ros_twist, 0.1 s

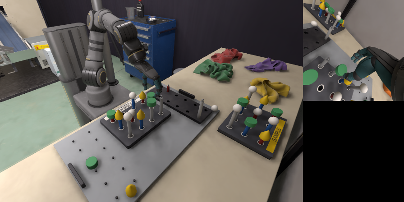R 449 42 186, 0 0 -100, 100 0 0, 47, tips 13 9 105, 20 69 105, 5 69 105. Base. Camera 799 -297 514, -57 55 -61, 70 71 -1

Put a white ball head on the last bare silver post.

twist: {linear: {x: 0.000, y: 0.001, z: 0.009}, angular: {x: 0.00, y: 0.00, z: 0.00}}
gripper: {position: 0.047}
thumb: {thumb_x: 0.000, thumb_y: 0.000, thumb_z: 0.000}
index: {index_x: 0.000, index_y: 0.000, index_z: 0.000}
middle: {middle_x: 0.000, middle_y: 0.000, middle_z: 0.000}
cmd_vel: {linear: {x: 0.000, y: 0.000}, angular: {z: 0.00}}
